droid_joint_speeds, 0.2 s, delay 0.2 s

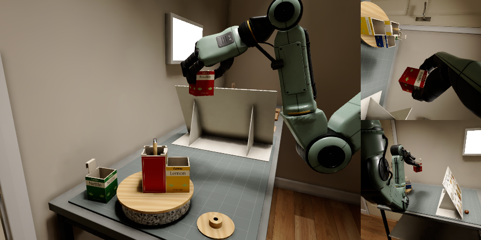R joints -40 34 131 -18 -103 -61, 588 288 332, 75 -32 -58, 40 92 0, 53, tips 19 19 149, 31 91 150, 9 91 150, -14 52 68. Torso joints 581. Base. Camera 123 780 375, 73 -64 -26, -66 -75 0

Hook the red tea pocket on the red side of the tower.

[-0.60, 0.05, -0.42, -0.66, 0.16, 0.43, 0.67, 0.000, 0.000, 0.000, 0.000, 0.000, 0.000, 0.000, 0.000, 0.000, 0.000, 0.000, 0.000, 0.000, 0.000, 0.000, 0.00]
